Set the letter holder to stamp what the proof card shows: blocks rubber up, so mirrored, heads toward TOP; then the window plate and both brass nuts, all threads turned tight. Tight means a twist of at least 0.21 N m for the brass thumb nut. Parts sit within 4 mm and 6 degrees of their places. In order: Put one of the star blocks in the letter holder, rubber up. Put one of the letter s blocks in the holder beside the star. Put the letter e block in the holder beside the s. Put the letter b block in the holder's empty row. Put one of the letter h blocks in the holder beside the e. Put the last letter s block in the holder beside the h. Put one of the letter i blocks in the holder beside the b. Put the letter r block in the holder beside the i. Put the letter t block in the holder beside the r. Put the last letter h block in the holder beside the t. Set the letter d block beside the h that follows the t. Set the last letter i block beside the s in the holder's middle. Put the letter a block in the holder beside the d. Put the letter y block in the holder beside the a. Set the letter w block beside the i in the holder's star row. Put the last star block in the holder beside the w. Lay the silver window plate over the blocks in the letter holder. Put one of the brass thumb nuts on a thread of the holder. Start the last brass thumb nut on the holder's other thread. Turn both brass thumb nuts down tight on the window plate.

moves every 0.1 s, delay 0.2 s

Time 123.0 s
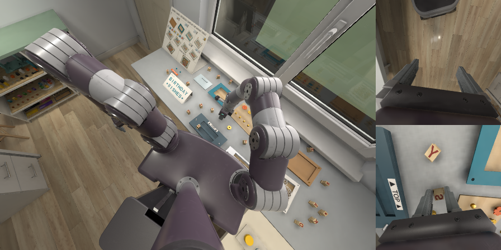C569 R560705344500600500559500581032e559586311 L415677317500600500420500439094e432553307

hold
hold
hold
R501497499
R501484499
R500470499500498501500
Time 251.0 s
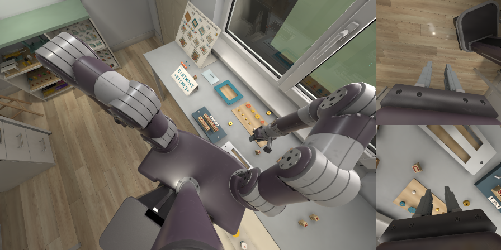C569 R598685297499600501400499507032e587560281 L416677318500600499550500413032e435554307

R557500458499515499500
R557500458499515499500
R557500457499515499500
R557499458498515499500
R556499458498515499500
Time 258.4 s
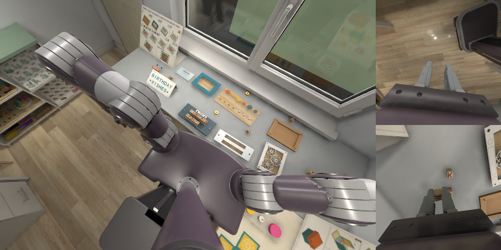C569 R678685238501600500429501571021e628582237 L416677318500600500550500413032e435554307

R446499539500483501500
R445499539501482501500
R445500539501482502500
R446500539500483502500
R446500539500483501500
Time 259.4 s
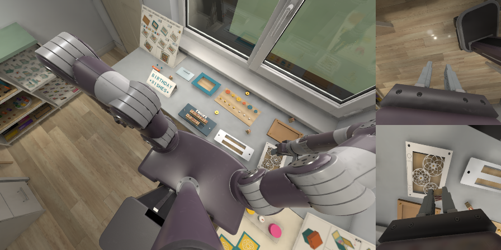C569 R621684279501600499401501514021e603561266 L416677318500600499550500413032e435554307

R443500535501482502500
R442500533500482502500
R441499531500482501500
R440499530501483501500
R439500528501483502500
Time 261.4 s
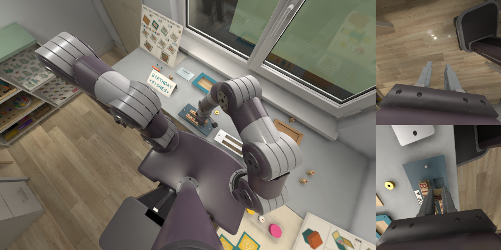C569 R522692326500600500435500424021e533572297 L416677318500600500550500413032e436554307

hold
hold
R501500499
R502500498
hold
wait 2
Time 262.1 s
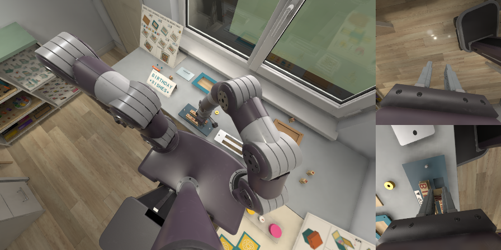C569 R522692326500600500435500424021e533572298 L416677318500600499550500413032e436554307

R500500499500499500500
R500502497
R500504496
R500505497
R500505499
R501505499
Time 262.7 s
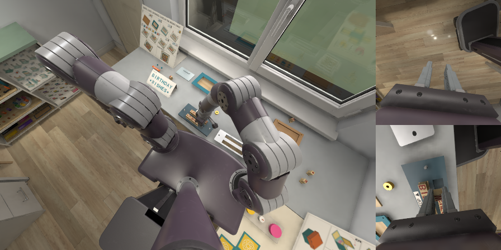C569 R522693325500600500436500423021e533572298 L416677318500600499550500413032e436554307

R501505500
R500505500
R500505500
R500505499
R501505499
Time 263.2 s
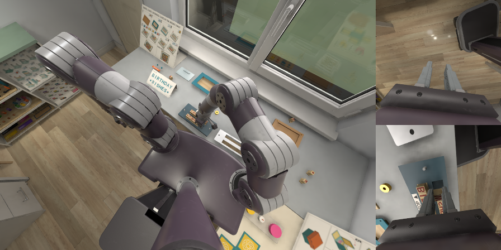C569 R522696325500600500436500423021e532575299 L416677318500600499550500413032e436554307

R501505500
R500505500
R500505500
R500504500
R500504500
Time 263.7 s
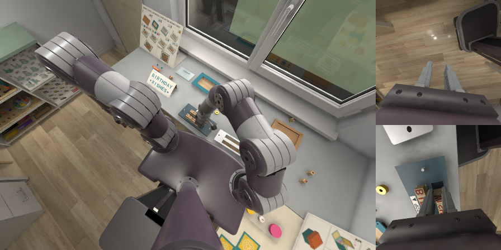C569 R522699325500600500436500423021e532578300 L416677318500600499550500413032e436554307

R500504500500499500511
hold
hold
R501500499
R501500499
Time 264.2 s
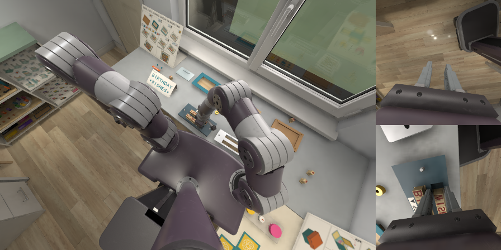C569 R522702325500600500436500423032e531580301 L416677318500600499550500413032e436554307

hold
hold
R500483499
R502467499
R514459494500501500500
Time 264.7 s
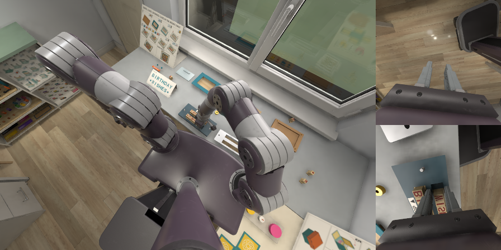C569 R522701325500600500436500423032e532580301 L416677318500600499550500413032e436554307

R528462488
R544476482500502499500
R557491478499502499500
R563499476499502499500
R565500475499503499500
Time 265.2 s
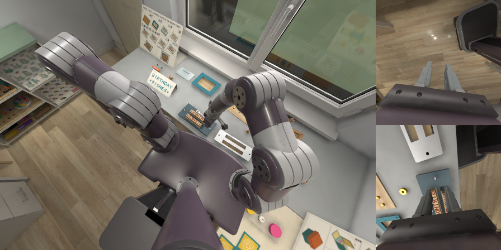C569 R533685322500600501435500424032e541564294 L416677318500600499550500413032e436554307

R564500474499503499500
R564500473500503499500
R563500473500502499500
R562500473499502499500
R563500472499503499500
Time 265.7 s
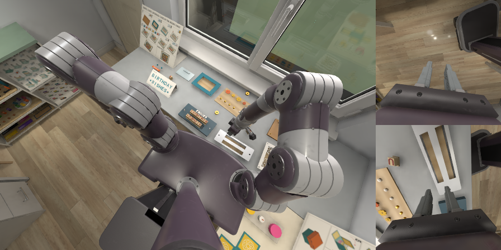C569 R566685309499600500432500427032e563560290 L416677318500600499550500413032e436554307

R563500471
R563500470500503498500
R563500469499503498500
R562500469499502499500
R562500469499502499500
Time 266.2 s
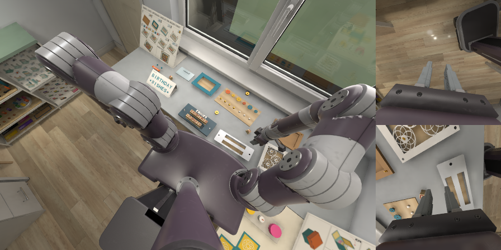C569 R601685294499600501428500431032e587560280 L416677318500600500550500413032e435554307

R561500468499503498500
R561499468499503498500
R560499467499503499500
R560500467
R561500468499502499500
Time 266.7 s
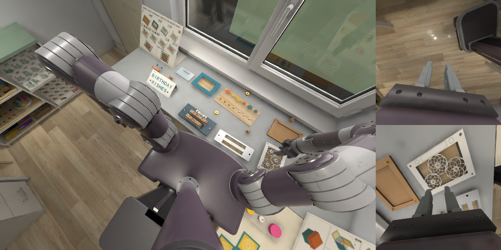C569 R630685280499600501425500433032e606563266 L416677318500600500550500413032e435554307

R560500468499503499500
R559504468499503499500
R558509469499502499500
R557515470499502499500
R552520472499502498500
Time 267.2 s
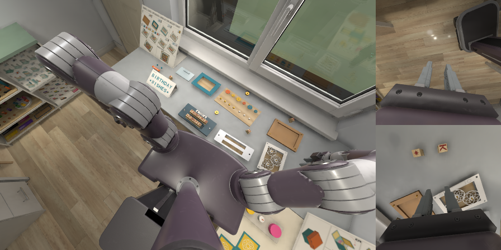C569 R665686262499600501422499437032e621573254 L416677318500600500550500413032e435554307

R541519478500502498500
R528514485
R515507492
hold
R500499499
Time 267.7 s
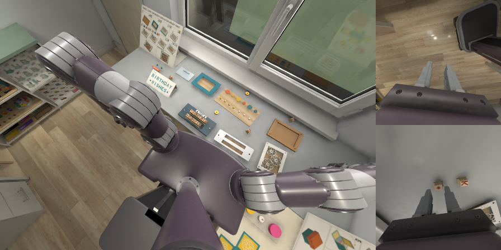C569 R686695251499600501421500439032e631594246 L416677318500600500550500413032e435554307

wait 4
R499499500
hold
hold
R498510500
R497520500500499500500
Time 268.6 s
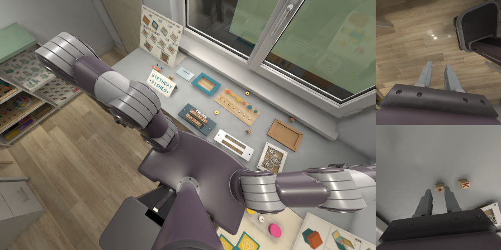C569 R687695250500600500421500439032e632595245 L416677318500600500550500413032e435554307

R497523500
R499518500
R499512500
R500506500
hold
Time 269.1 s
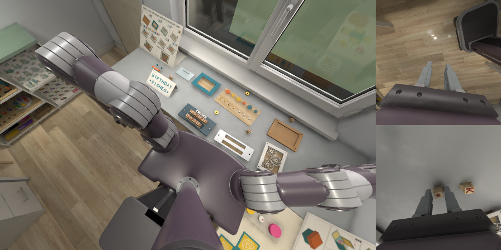C569 R686704250500600500421500438032e633602246 L416677318500600500550500413032e435554307

R499500499500500500468
hold
hold
hold
R500496500
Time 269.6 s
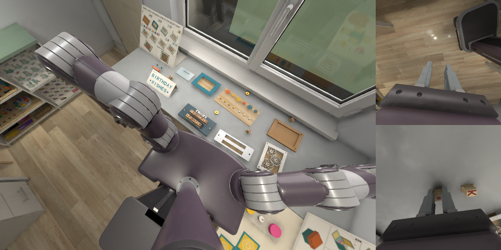C569 R686706250500600500421500438021e633603245 L416677318500600500550500413032e435554307

R500482500
R498465501
R489454505
R477453511500499500500
R460467521500498501500
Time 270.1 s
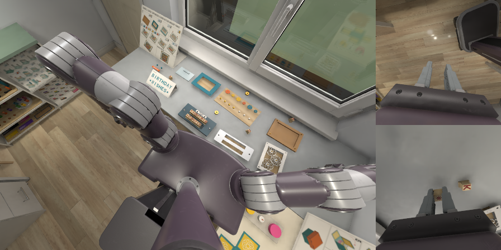C569 R685696251501600500421501438021e632597245 L416677318500600500550500413032e435554307

R444485529500497502500
R437496532
R437499533500498501500
R436500533500497501500
R435500533500497501500
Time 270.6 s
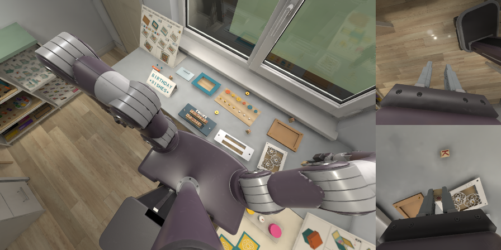C569 R664685262501600500423501436021e621573253 L416677318500600500550500413032e435554307

R435499533501497501500
R436499532
R436500532501498502500
R436500532500497502500
R435500532500497502500
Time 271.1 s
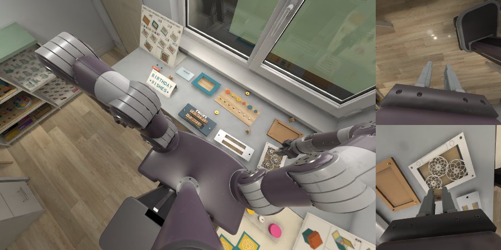C569 R627685281501600500426501433021e606563266 L416677318500600499550500413032e435554307

R435500531501497501500
R435500530501497501500
R434500529
R433499527501498502500
R432500525501497502500
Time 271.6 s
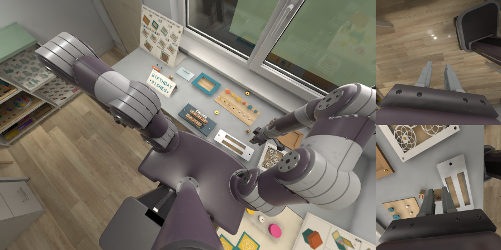C569 R594685297502600499430501429021e586560281 L416677318500600499550500413032e435554307

R432500524501497502500
R432500524500497502500
R433502523500497502500
R433505523
R434511522500498502500
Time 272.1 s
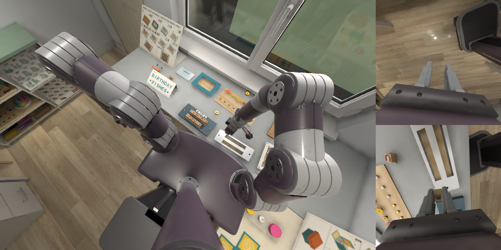C569 R559685311502600500433501426021e560560290 L416677318500600499550500413032e436554307

R437516521500497502500
R450516516
R464512511501499502500
R481506505
hold
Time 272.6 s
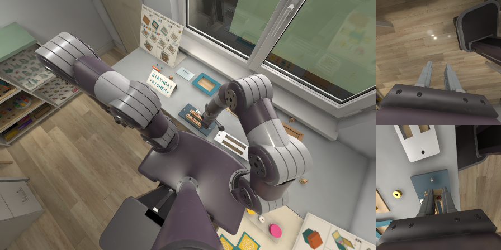C569 R530691321501600499436500424021e538569296 L416677318500600499550500413032e436554307

R500500500
hold
hold
R500502499
R500504499
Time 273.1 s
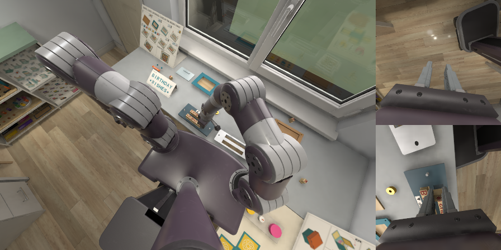C569 R525693322500600500436500423021e535571296 L416677318500600499550500413032e436554307

R501505500
R501505500
R500505500
R500505500
R500505500
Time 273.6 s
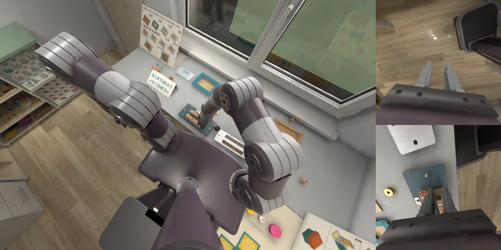C569 R525695322500600500436500423021e534573297 L416677318500600499550500413032e436554307

R500505499
R500505499
R500506500
R500505500
R501505500
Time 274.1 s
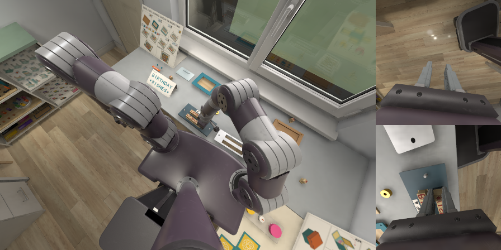C569 R525698323500600500436500423021e534575299 L416677318500600499550500413032e436554307

R501505499
R501505499
R500504499
R500503500500500500511
hold
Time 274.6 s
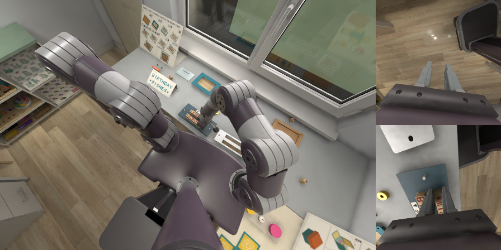C569 R525702323500600500436500423021e533578300 L416677318500600499550500413032e436554307

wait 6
R501499499
R502499499
hold
hold
R500483499
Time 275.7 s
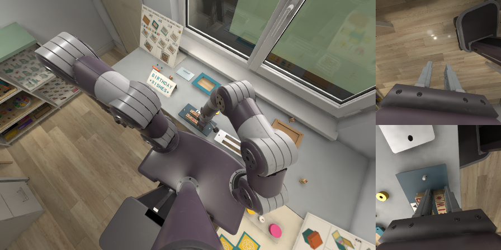C569 R525702323500600500436500423032e533579300 L416677318500600499550500413032e436554307

R503466498500500500515
R514459491500499500500
R529463482500498500540
R544477473500498500500
R556492467499498500518
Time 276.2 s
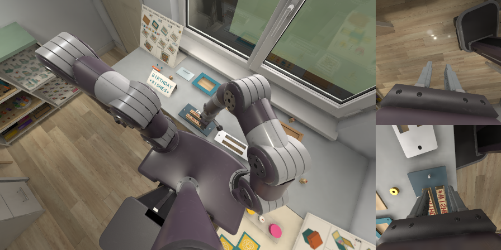C569 R529689320500600500437500423061e537569295 L416677318500600499550500413032e436554307

R560503464499498499500
R560508464499497499500
R557515465500497499500
R554520467500498499500e545515505
R543519473499498500500e541516505
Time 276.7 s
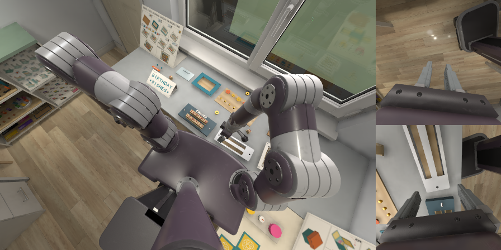C569 R558687304499600500440500420092e555561290 L416677318500600500550500413032e436554307

R531514482e530513499
R516507490e514507498
R506502496e503502499
Re498500500
hold
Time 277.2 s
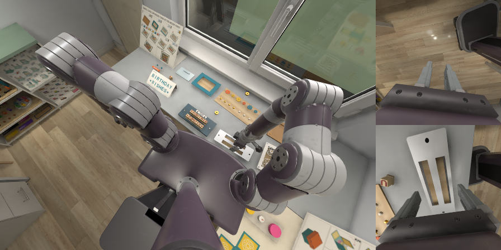C569 R574695294499600500442499418092e573568291 L416678318500600499550500413032e435554307

R501501500
R502510500501499500500
R503519499
R502520499500499500500
R501517500
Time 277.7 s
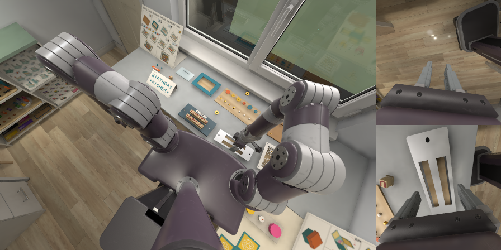C569 R575697294500600500442500418092e574570292 L416678318500600500550500413032e435554307

R501512500
R500508499
R500504499
R500502499
hold
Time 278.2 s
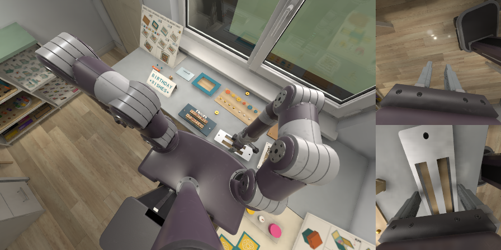C569 R575706294500600500443500418092e576578296 L416678318500600499550500413032e435554307

R501500499
R501500499500500500460
R501500500500500500460
R500499500500500500490
R500499500500500500490
